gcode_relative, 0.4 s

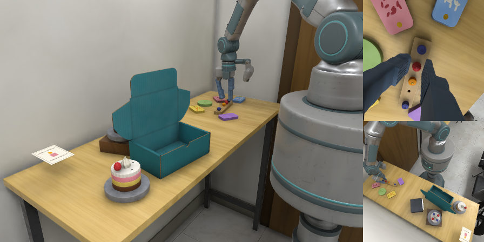R 580 -212 47, -6 -5 -100, -92 -38 8, 24. Camera -242 799 434, 70 -61 -37, -65 -76 1

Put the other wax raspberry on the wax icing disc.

G91 G1 X1.2 Y0.1 Z-15.0 A0.1 B-0.3 C0.1 S23.5
